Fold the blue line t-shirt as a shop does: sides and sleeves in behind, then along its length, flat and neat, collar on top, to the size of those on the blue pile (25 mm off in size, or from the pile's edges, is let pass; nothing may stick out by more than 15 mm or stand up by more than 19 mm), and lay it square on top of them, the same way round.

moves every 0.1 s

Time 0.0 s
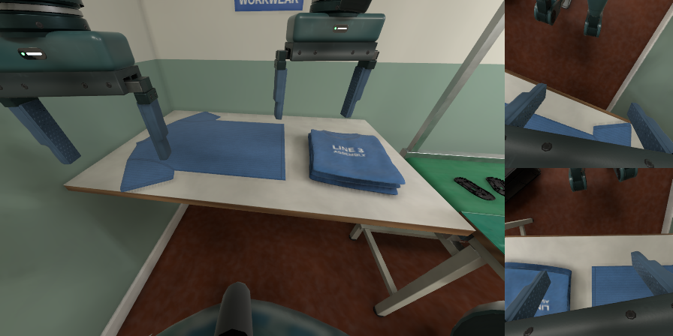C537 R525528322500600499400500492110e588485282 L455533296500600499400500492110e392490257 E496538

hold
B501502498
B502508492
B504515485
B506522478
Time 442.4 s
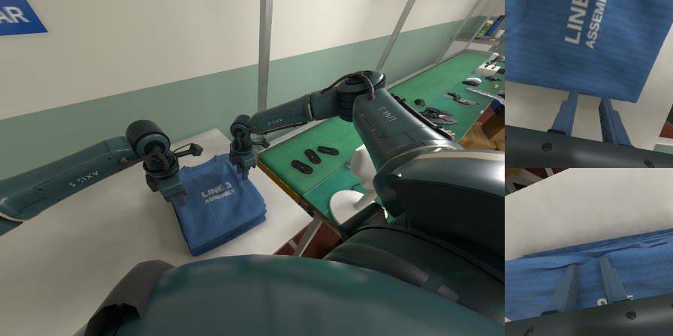C546 R490626359496600498551500414030e557538340 L449604317497600505549505413029e397553262 E470546

R500508500
R500506499
R500505499
hold
hold
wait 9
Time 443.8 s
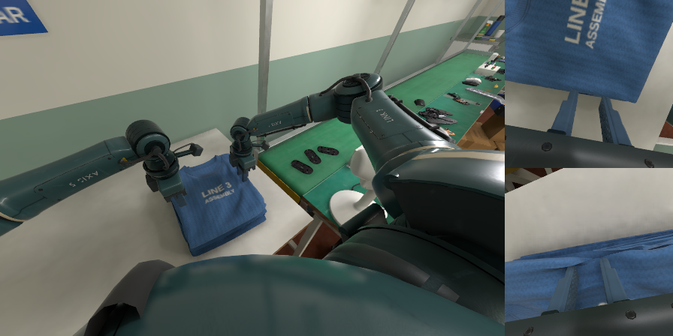C546 R489628359496600498551500414030e556539340 L449604317497600505549505413029e397553262 E470546

hold
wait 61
R501496500
R501488500
R500483500
R501482498
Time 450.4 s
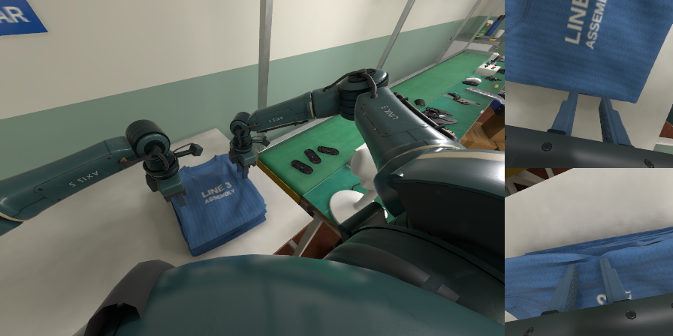C546 R490622359496600498551500414030e557537340 L449604317497600505549505413029e397552262 E470546

R508484487e511488498
R515487475e519488496
R519496470e522494495
R518505471e520498495
R511509482e511501497
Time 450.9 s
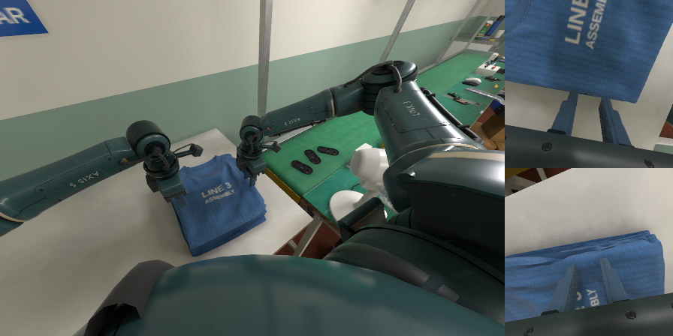C546 R497620347496600499551501414030e567533338 L449604317497600505549505413029e397553262 E470546

R504510494
R500510500
R500510500
R500510500
R499510500
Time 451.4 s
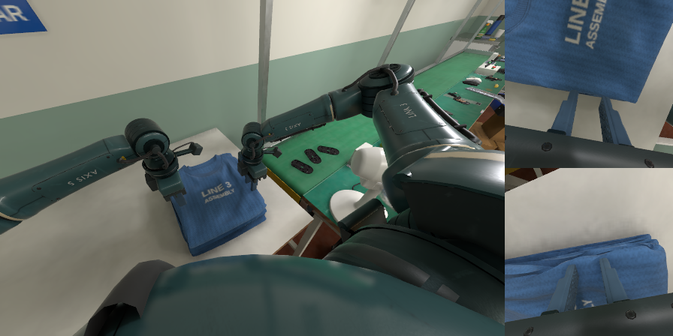C546 R498624345496600498551500414030e567535338 L449603317497600505549505413029e397552262 E470546

R500510500
R500510500
R500506500
R500503500
hold
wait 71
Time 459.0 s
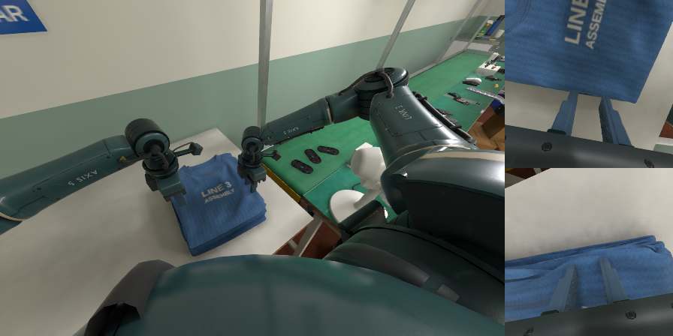C546 R498627345496600499551501414030e566536338 L449603317497600505549505413029e397552262 E470546

R501495500
R501487500
R500483500
R501483498
R507485487
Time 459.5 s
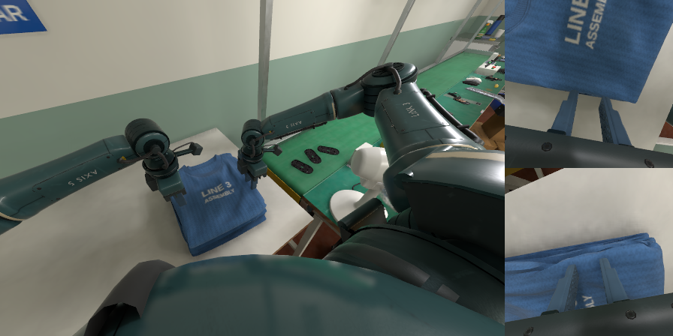C546 R498621345496600498551500414030e568534338 L449603317497600505549505413029e397552262 E470546

R515487475
R519496469e519495493
R517505471
R510510482
R504510493
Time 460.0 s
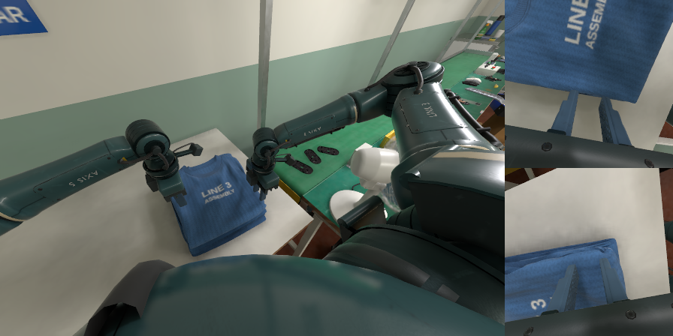C546 R506620332496600498551501414030e576533335 L449604317497600505549505413029e397552262 E470546

R501510499
R500510500
R500510501
R500510501
R499510500
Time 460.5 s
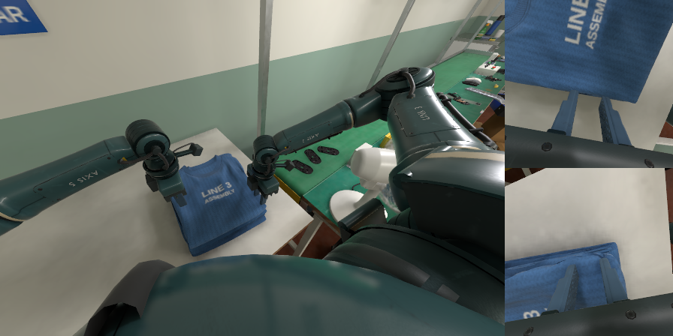C546 R506626332497600498551500414030e575536335 L449604317497600505549505413029e397552262 E470546

R500509500
R500506500
hold
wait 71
R500500500
R500495500
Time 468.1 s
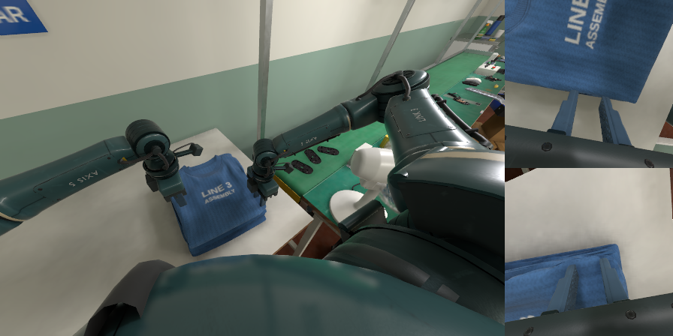C546 R506628332497600498551500414030e574537336 L449604317497600505549505413029e397552262 E470546

R500489500
R500484500
R500481500
R497477502
R494475504
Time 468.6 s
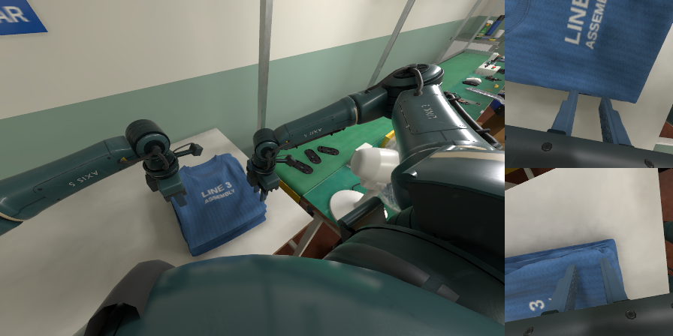C546 R505619332496600498551500414030e576533335 L449604317497600505549505413029e397552262 E470546

R492476506
R490478508
R489482510
R490487510
R491491511
